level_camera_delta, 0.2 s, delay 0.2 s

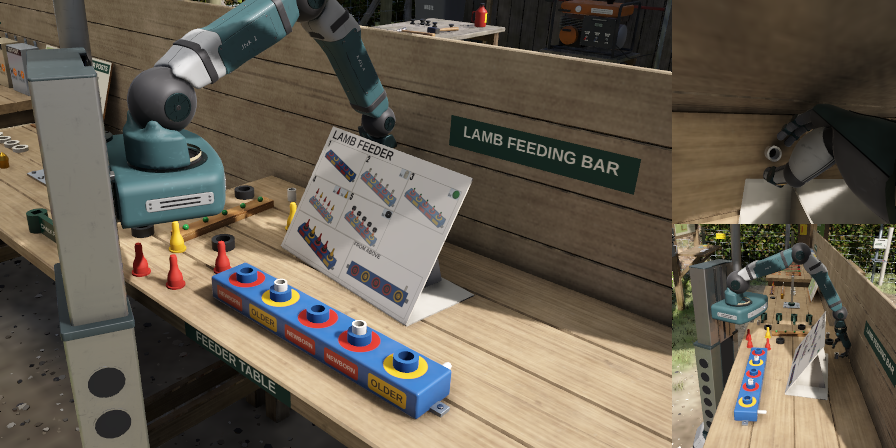R 95 647 1525, -50 87 4, 86 49 13, 46, tips 15 17 125, 24 78 125, 6 78 125. Base. Camera 698, 0 41 91, 100 -1 0

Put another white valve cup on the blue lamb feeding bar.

R499525501500499500487t500507500i500492500m500492500 B500500500
